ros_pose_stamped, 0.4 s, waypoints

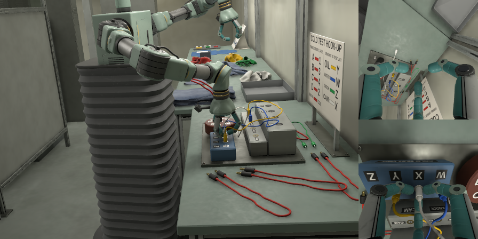R 476 -263 71, 3 6 -100, 36 93 7, 21, tips 0 -19 133, 16 9 133, -16 9 133. L 476 292 371, 26 4 -97, 33 94 13, 44, tips 0 30 133, 26 -15 132, -26 -15 133. Base. Camera 654 -1609 561, -24 92 -29, 97 23 -8
right_pose: {position: {x: 0.4764, y: -0.2633, z: 0.0709}, orientation: {x: 0.182, y: 0.983, z: 0.034, w: 0.007}}
right_gripper: {position: 0.0211}
right_thumb: {thumb_x: 0.0000, thumb_y: -0.0187, thumb_z: 0.1328}
right_index: {index_x: 0.0161, index_y: 0.0091, index_z: 0.1326}
right_middle: {middle_x: -0.0159, middle_y: 0.0095, middle_z: 0.1326}
left_pose: {position: {x: 0.4757, y: 0.2924, z: 0.3713}, orientation: {x: 0.173, y: 0.976, z: 0.043, w: 0.123}}
left_gripper: {position: 0.0437}
left_thumb: {thumb_x: 0.0000, thumb_y: 0.0301, thumb_z: 0.1325}
left_index: {index_x: 0.0257, index_y: -0.0148, index_z: 0.1324}
left_middle: {middle_x: -0.0258, middle_y: -0.0150, middle_z: 0.1326}
base: {forward: 0.0000, left: 0.0000, turn_left: 0.000}

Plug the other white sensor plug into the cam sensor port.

right_pose: {position: {x: 0.4760, y: -0.2671, z: 0.2278}, orientation: {x: 0.173, y: 0.984, z: 0.030, w: 0.019}}
right_gripper: {position: 0.0220}
right_thumb: {thumb_x: 0.0000, thumb_y: -0.0188, thumb_z: 0.1329}
right_index: {index_x: 0.0161, index_y: 0.0095, index_z: 0.1325}
right_middle: {middle_x: -0.0164, middle_y: 0.0099, middle_z: 0.1327}
left_pose: {position: {x: 0.4759, y: 0.2924, z: 0.3712}, orientation: {x: 0.173, y: 0.976, z: 0.043, w: 0.123}}
left_thumb: {thumb_x: 0.0000, thumb_y: 0.0308, thumb_z: 0.1330}
left_index: {index_x: 0.0258, index_y: -0.0147, index_z: 0.1323}
left_middle: {middle_x: -0.0260, middle_y: -0.0147, middle_z: 0.1325}
